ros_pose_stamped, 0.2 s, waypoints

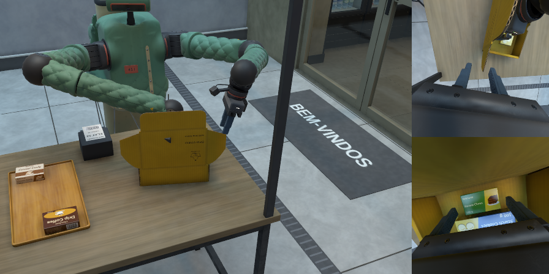R 865 -114 52, 25 -8 -97, -31 -95 0, 110. L 980 33 247, -7 -25 -96, -95 33 -1, 40. Base. Camera 2113 -613 1036, -75 38 -54, 44 90 2
right_pose: {position: {x: 0.8651, y: -0.1145, z: 0.0521}, orientation: {x: 0.979, y: -0.156, z: 0.129, w: 0.022}}
right_gripper: {position: 0.1100}
left_pose: {position: {x: 0.9795, y: 0.0334, z: 0.2467}, orientation: {x: 0.574, y: -0.808, z: 0.083, w: 0.104}}
left_gripper: {position: 0.0398}
base: {forward: 0.0000, left: 0.0000, turn_left: 0.000}

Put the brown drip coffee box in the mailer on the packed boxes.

right_pose: {position: {x: 0.8498, y: -0.1145, z: 0.1042}, orientation: {x: 0.979, y: -0.158, z: 0.129, w: 0.022}}
left_pose: {position: {x: 0.9779, y: 0.0338, z: 0.2483}, orientation: {x: 0.574, y: -0.808, z: 0.084, w: 0.104}}
